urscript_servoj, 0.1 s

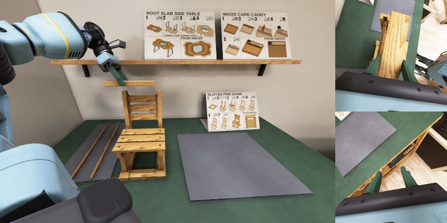R joints 88 51 -39 136 -113 103 52, 456 -214 225, 55 16 -82, 28 -96 -1, 52. L joints 26 129 -6 68 -21 94 -60, 412 547 415, 26 -45 -85, -70 -70 15, 54. Torso joints 420. Base. Head 43 26. Camera 174 62 518, 66 61 -44, 68 -73 0
servoj([1.5330, 0.8843, -0.6830, 2.3810, -1.9672, 1.7972, 0.9099]) # right
rq_move(135) # right
servoj([0.4582, 2.2504, -0.1047, 1.1875, -0.3591, 1.6367, -1.0428]) # left
rq_move(131) # left
set_torso([0.420])
set_base([0.000, 0.000, 0.0000])
set_head([0.7514, 0.4551])

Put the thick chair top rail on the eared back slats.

servoj([1.5347, 0.8840, -0.6819, 2.3819, -1.9656, 1.7981, 0.9108]) # right
servoj([0.4197, 2.2738, -0.0634, 1.2503, -0.3322, 1.5701, -0.9894]) # left
rq_move(154) # left
set_head([0.7495, 0.4548])
